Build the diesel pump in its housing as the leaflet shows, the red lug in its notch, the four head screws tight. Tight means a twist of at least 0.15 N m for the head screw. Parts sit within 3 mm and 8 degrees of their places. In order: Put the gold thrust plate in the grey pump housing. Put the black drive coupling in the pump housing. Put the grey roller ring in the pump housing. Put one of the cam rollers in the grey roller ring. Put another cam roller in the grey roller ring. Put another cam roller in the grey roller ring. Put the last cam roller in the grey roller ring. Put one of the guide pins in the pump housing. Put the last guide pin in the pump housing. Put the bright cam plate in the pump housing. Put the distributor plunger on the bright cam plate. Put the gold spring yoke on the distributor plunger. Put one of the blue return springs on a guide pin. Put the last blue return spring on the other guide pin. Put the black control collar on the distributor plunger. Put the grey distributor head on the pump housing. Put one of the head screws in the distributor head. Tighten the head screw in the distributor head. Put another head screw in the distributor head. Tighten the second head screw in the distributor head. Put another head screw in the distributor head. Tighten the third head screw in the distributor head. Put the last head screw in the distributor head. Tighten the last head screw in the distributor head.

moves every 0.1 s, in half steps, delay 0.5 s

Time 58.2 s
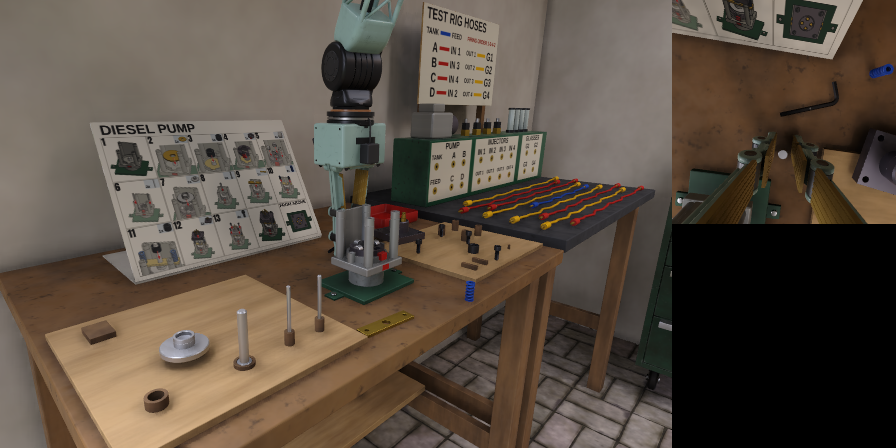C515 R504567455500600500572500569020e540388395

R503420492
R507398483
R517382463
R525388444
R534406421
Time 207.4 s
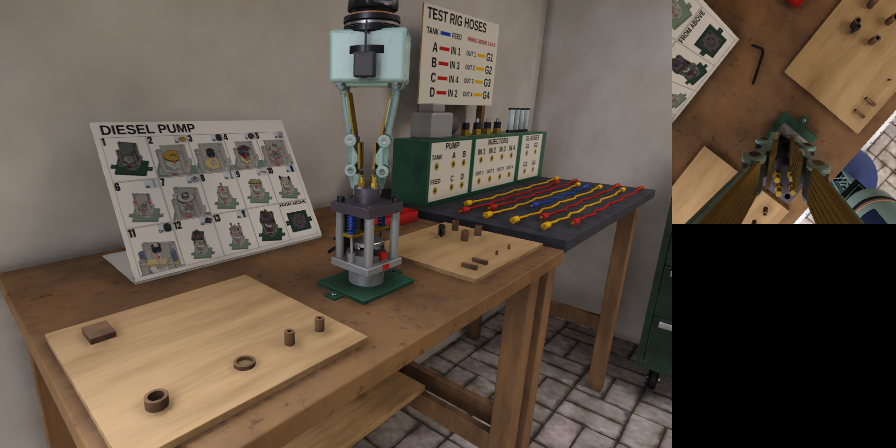C515 R511532431500600500598500479018e557363362

R508500499
R517502500
R514502518
R507502535
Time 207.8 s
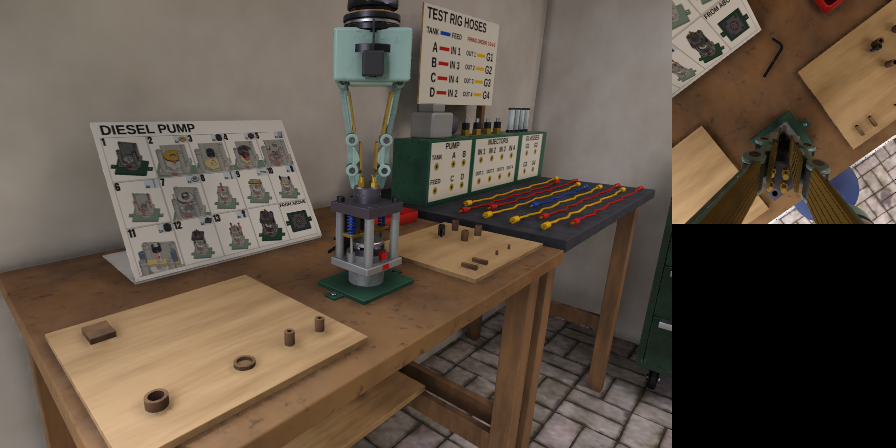C515 R511531431500600500600500498018e557363361

R493504534
R478504516
R480504483
R491500464
R509498467
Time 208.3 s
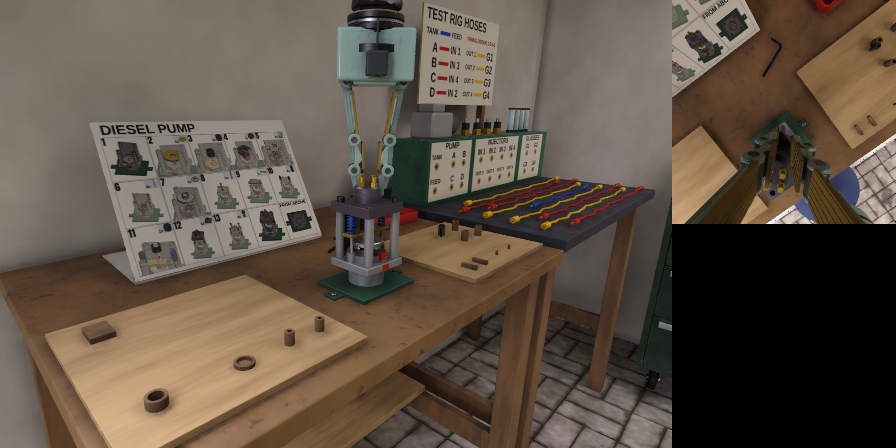C515 R512531431499600499600501498019e558363362

R522500486
R523500516
R509500539
R493504534
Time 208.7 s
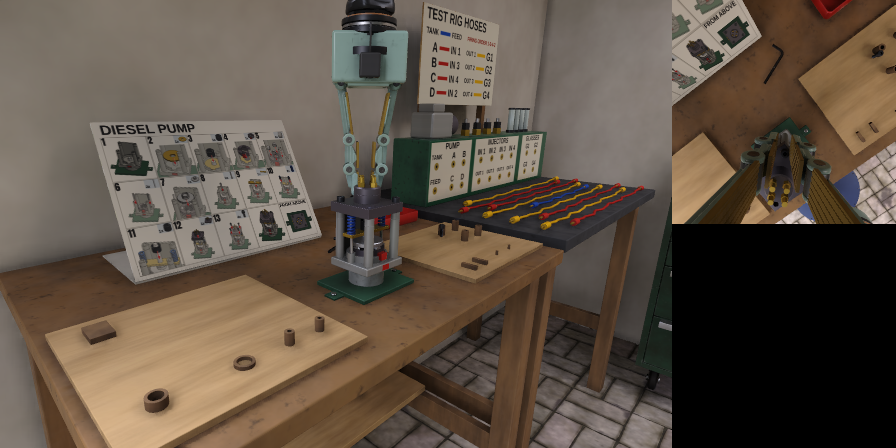C515 R510532435500600498600500498019e556365365

R478504514
R479504485
R490502466504498498500
R503506472503484500500
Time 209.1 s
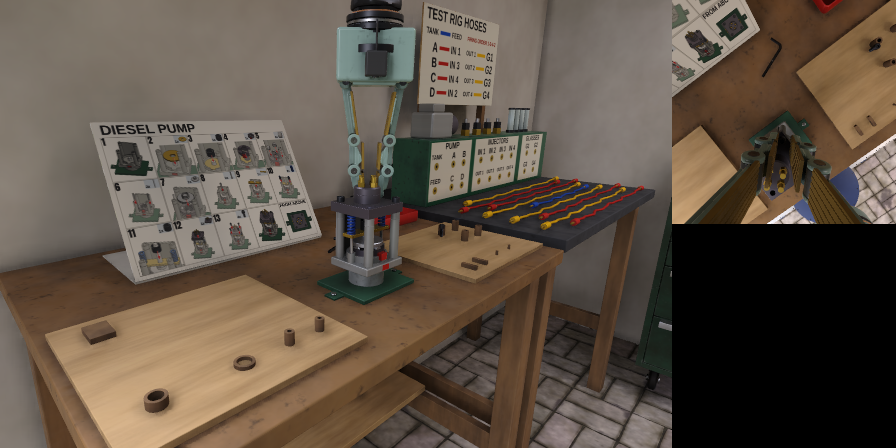C515 R512531431499600500600501498019e558363361

R510508490502468501500
R509508501499454502500
R506504502497450500500
R502504501498466499500
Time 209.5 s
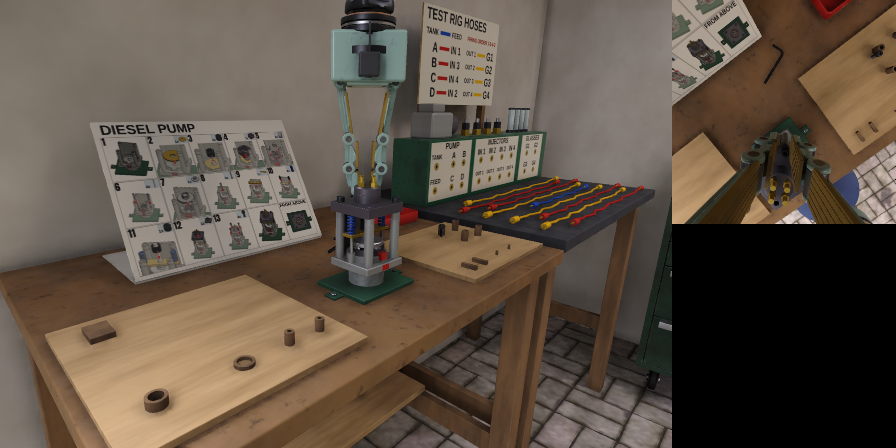C515 R510531435500600499600500498019e556365364

R501504498500486500490
hold
hold
R500504500
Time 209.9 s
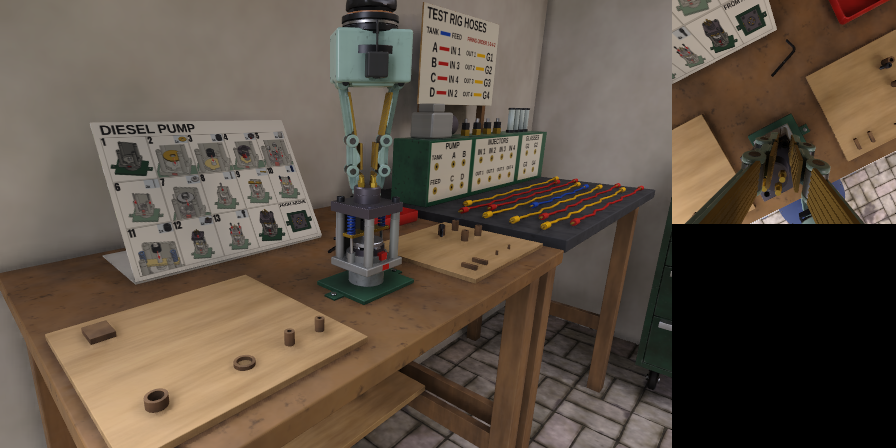C515 R511532431500600501598500519018e556363362

hold
hold
R500504500500518500500
R500504500500534500500
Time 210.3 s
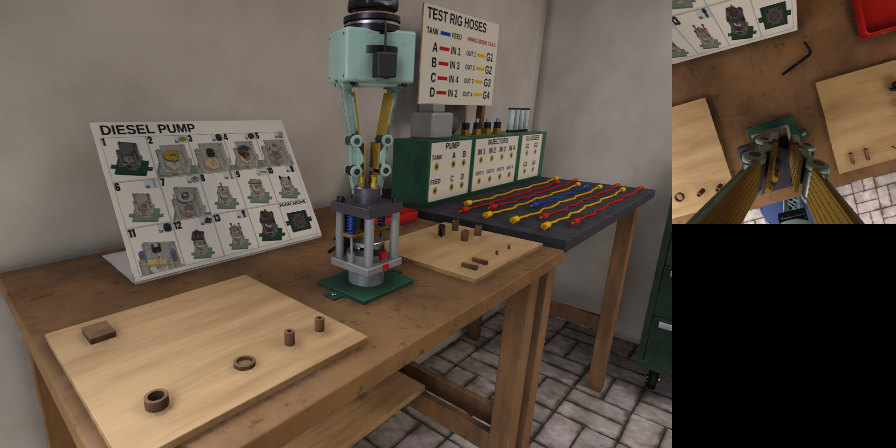C515 R511532432500600500594500534013e557363362

R502504501500540500500
R502504501500542500500
R502504501500542500500
R500504500500540500500
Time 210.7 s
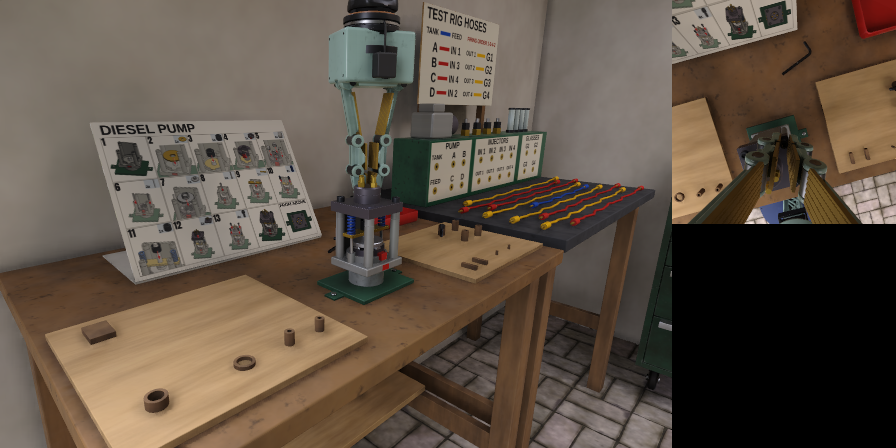C515 R511532432500600500594500533012e556363362

R500504500501540498500
R502504501501542498500
R502504501500542500500
R502504501499538502500
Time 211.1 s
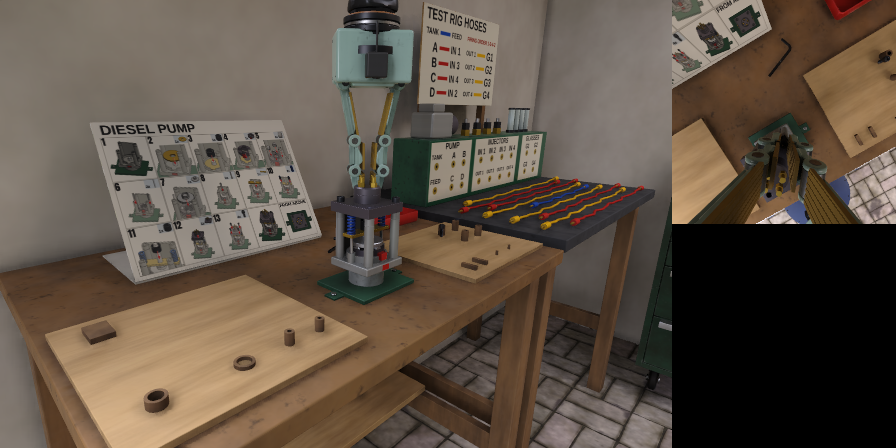C515 R511532432500600500600500505012e556363362

R502504501500526500500
hold
hold
R500500500500500500500
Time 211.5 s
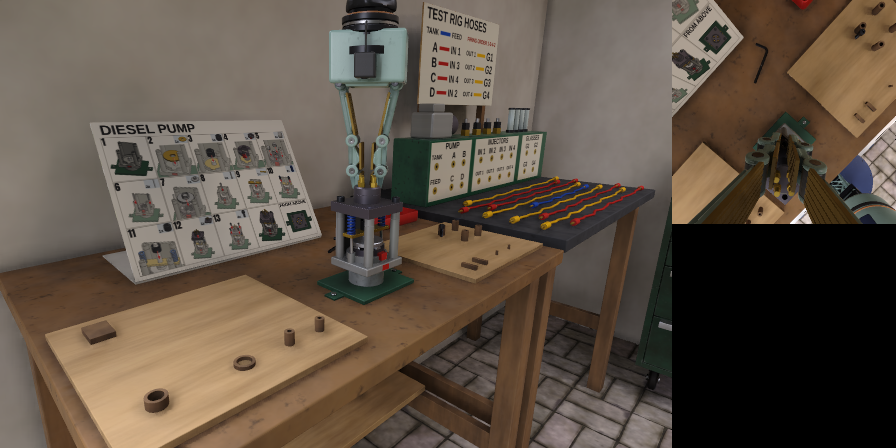C515 R511532432500600500597500476012e556363362

hold
hold
hold
R500500500500500500515
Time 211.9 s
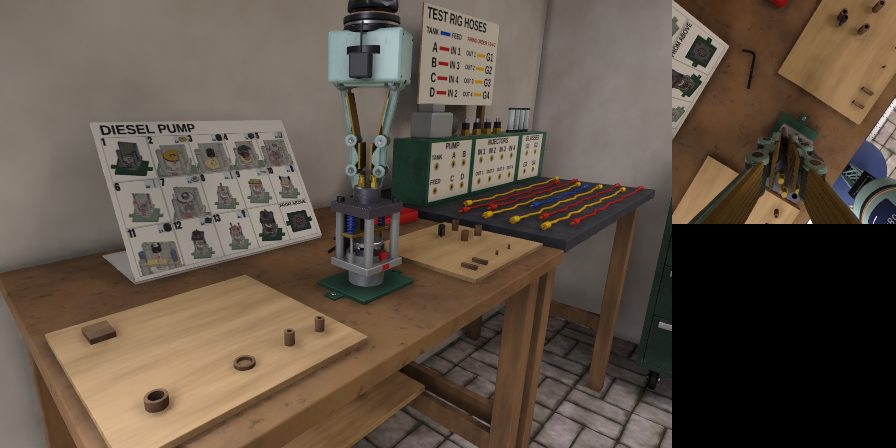C515 R511532432500600500593500463012e557363362

R500500500500500500507
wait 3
R502486501501502498500
R502466501
R500436500
R503416502500500500508
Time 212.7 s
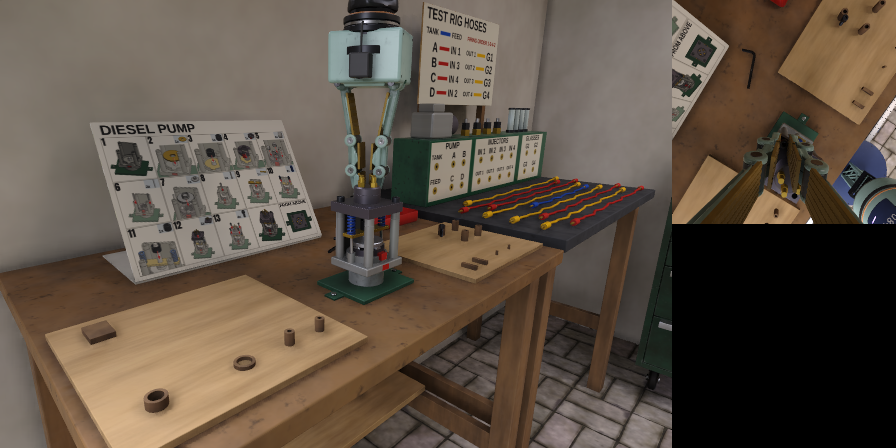C515 R511532432500600500593500463019e557363362

R528436530500494500500
R561478569498486499500
R583516594497480500500
R589528599498478499500
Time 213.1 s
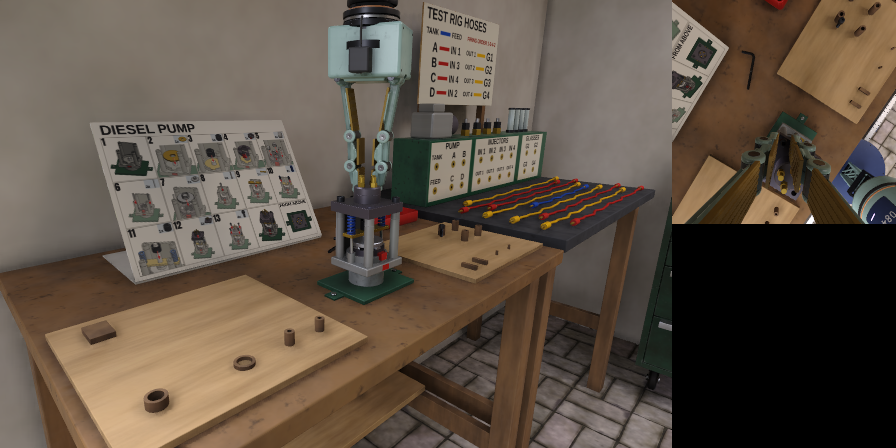C515 R511529432500600500593500462019e558362360

R592536598501480498500
R589544599502480497500
R589552596504480498500
R585558594504480498500
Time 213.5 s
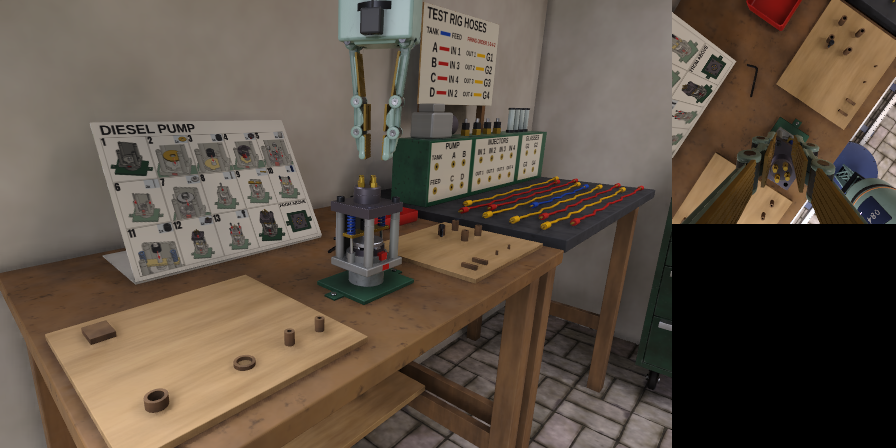C515 R517516438500600501594500467027e564360357

R583570590505482496500
R576578582505482496500
R561584566505488496500
R547584548
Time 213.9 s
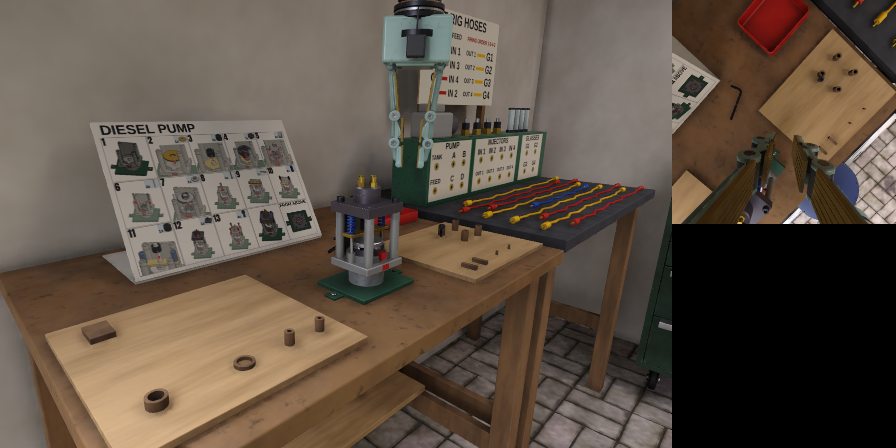C515 R536523459499600498598501482027e569366373

R527570527
R513550512
R505526504
hold
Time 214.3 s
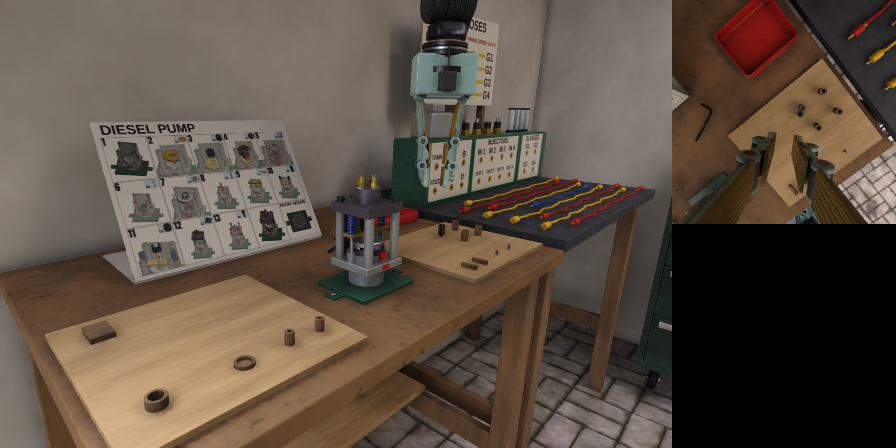C515 R553537477499600498600501496027e574376392

R500502500
hold
hold
hold
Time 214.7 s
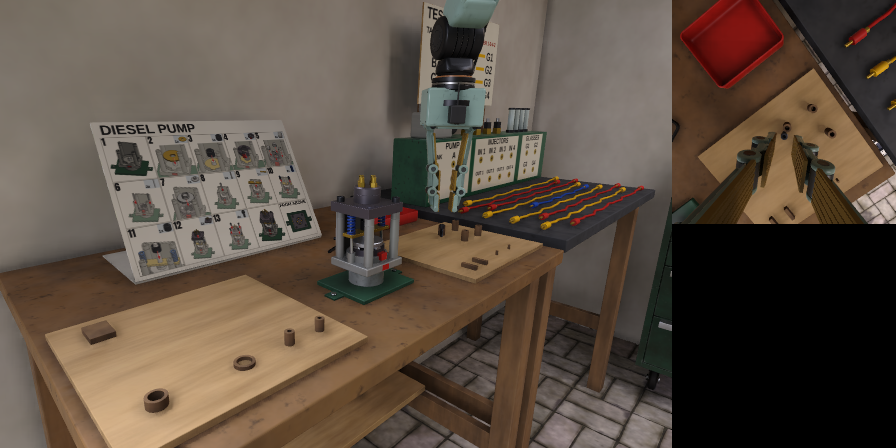C515 R559551484500600498600500498027e576384403

R500512500
R499524502
R499532502
R498528499
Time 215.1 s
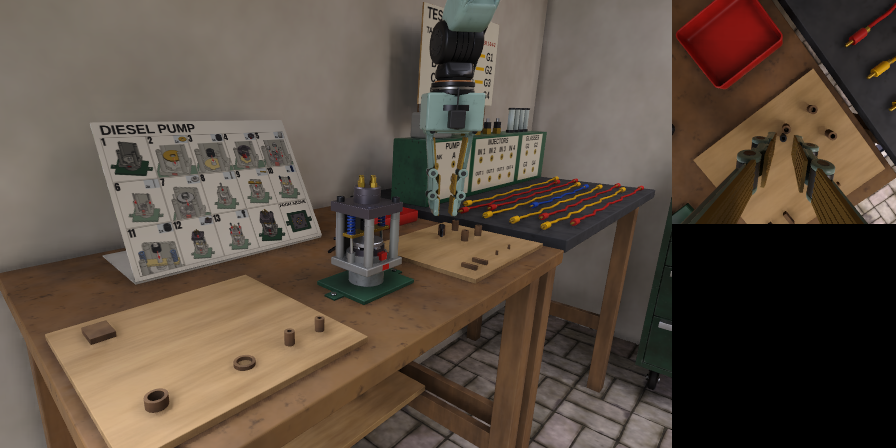C515 R560553484500600500600500498027e575384403

R498522499
R500516500
R500508500
hold
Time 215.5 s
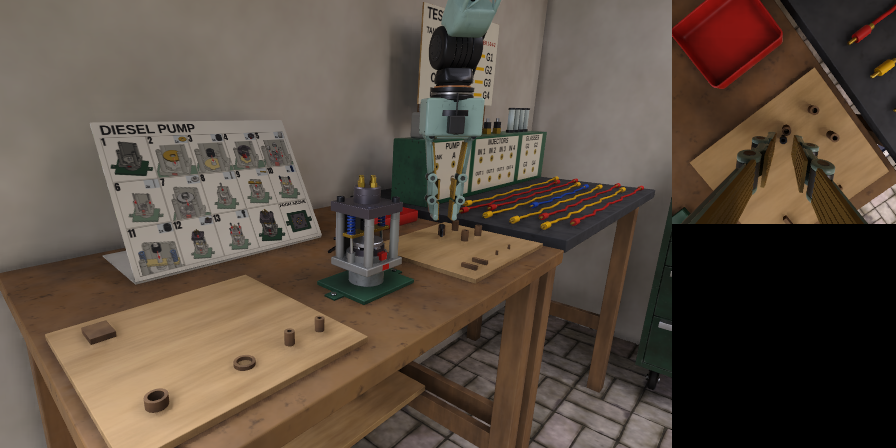C515 R560556485501600500600499498027e575385405

R500500500
R500500500500500500473
hold
R500500500
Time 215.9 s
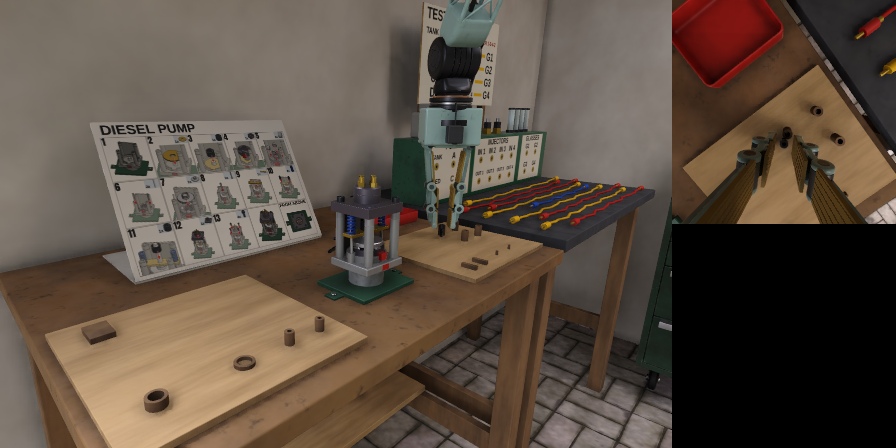C515 R559560484501600500600499498027e574387408

hold
hold
hold
hold
hold
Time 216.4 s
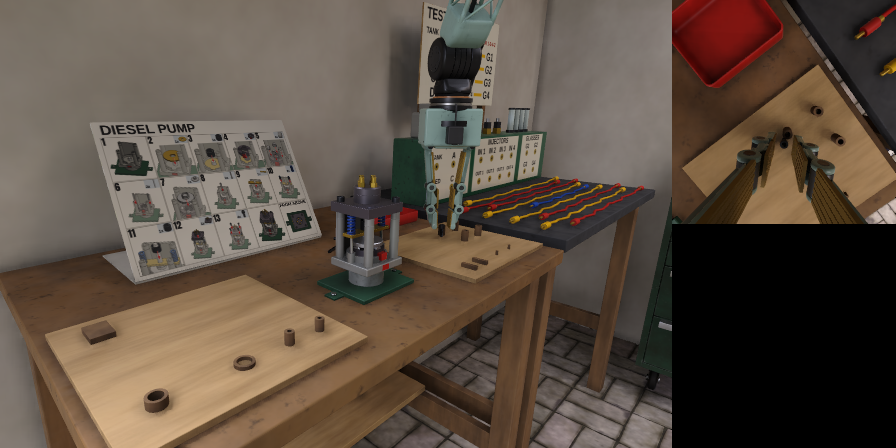C515 R559560484500600500600500498025e574388408

R500484500
R500462497
R495430489
R486410478
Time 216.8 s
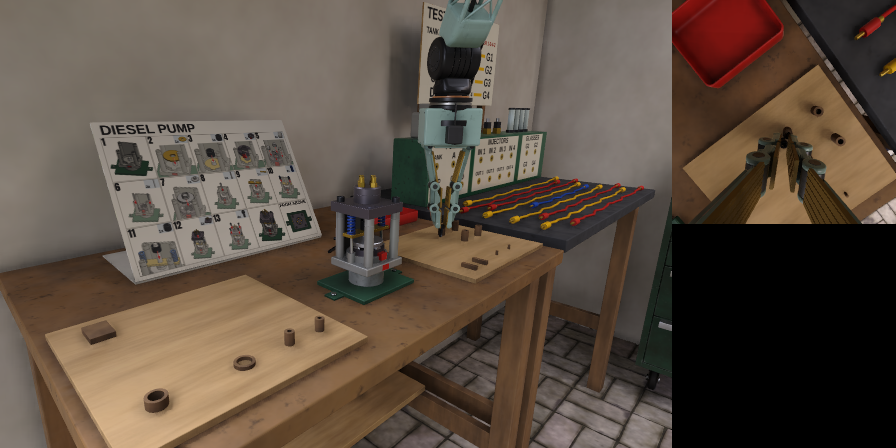C515 R559560484501600500600499498010e574387408

R472402457
R458408438
R450416422
R446420414
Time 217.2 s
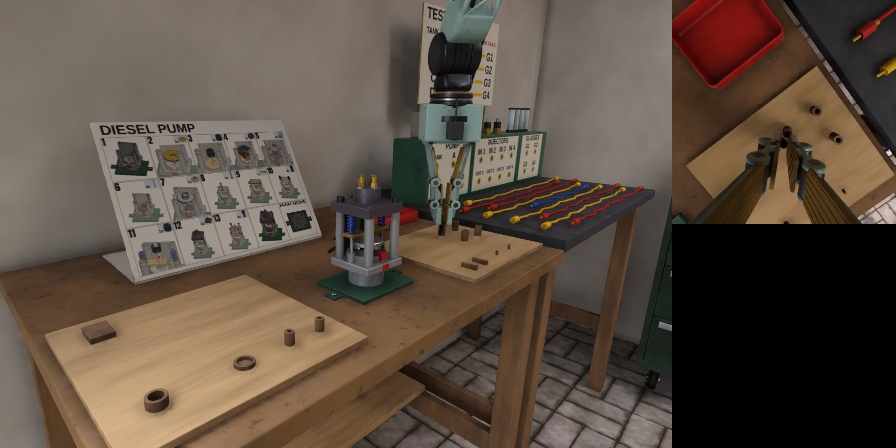C515 R559557484500600500600500498010e575385405

R442430409
R441436408
R437440406
R437446403
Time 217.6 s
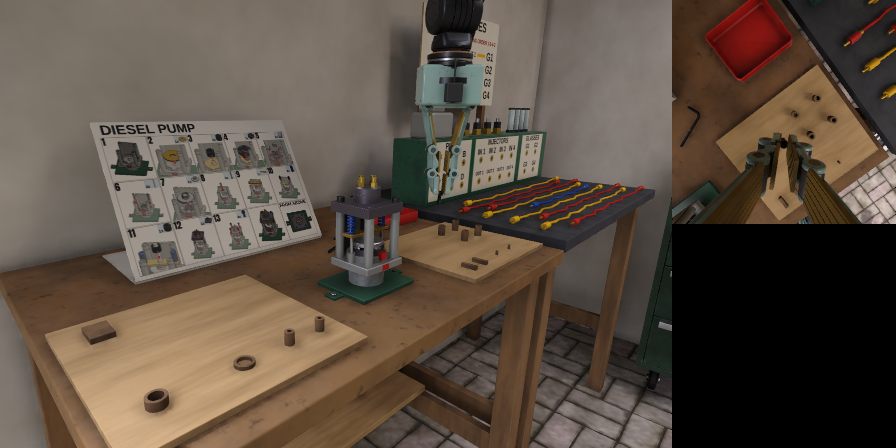C515 R554537476500600501600500498010e574374389

R436454400
R436462397
R434472393
R431484394
